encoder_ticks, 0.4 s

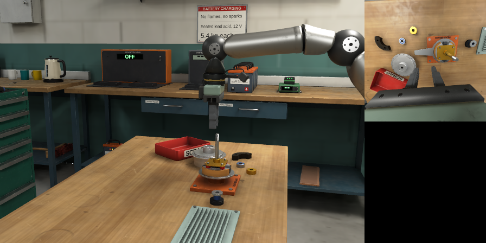R joints 15 32 24 67 -12 83 5, 626 -8 164, 0 0 -100, -4 100 0, 32. Torso joints 395. Camera 418 1104 406, 26 -94 -21, -96 -27 0
2222,2409,2324,2812,1906,2997,2100,32,395

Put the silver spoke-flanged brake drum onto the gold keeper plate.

2294,2490,2328,2766,1874,2967,1978,59,394
